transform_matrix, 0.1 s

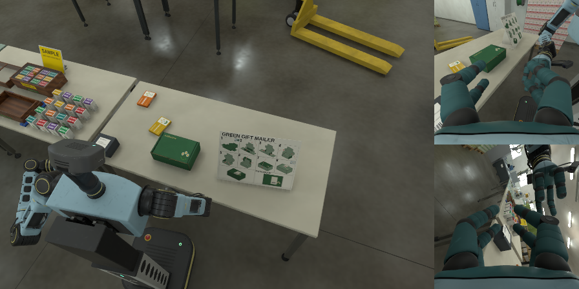R 194 185 986, 16 99 -6, 37 0 93, 22, tips 19 -19 131, 19 19 131, -19 19 131, -19 -19 131. L 247 259 1080, 37 -90 -24, -92 -38 0, 65, tips 18 40 131, 19 -41 131, -19 -41 131, -19 41 131. Base. Camera -256 -551 2190, 54 15 -83, 20 -98 -4
right matrix: -0.914 0.374 0.159 0.194 0.171 -0.001 0.985 0.185 0.368 0.928 -0.063 0.986; gripper: 0.022; thumb: 0.019 -0.019 0.131; index: 0.019 0.019 0.131; middle: -0.019 0.019 0.131; ring: -0.019 -0.019 0.131
left matrix: 0.088 -0.924 0.372 0.247 -0.224 -0.382 -0.896 0.259 0.971 -0.005 -0.240 1.080; gripper: 0.065; thumb: 0.018 0.040 0.131; index: 0.019 -0.041 0.131; middle: -0.019 -0.041 0.131; ring: -0.019 0.041 0.131
base: 0.000 0.000 0.000

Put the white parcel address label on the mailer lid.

right matrix: -0.913 0.376 0.158 0.196 0.171 0.001 0.985 0.187 0.370 0.927 -0.066 0.985
left matrix: 0.090 -0.924 0.371 0.250 -0.221 -0.381 -0.898 0.262 0.971 -0.001 -0.239 1.078
base: 0.033 0.039 -0.041
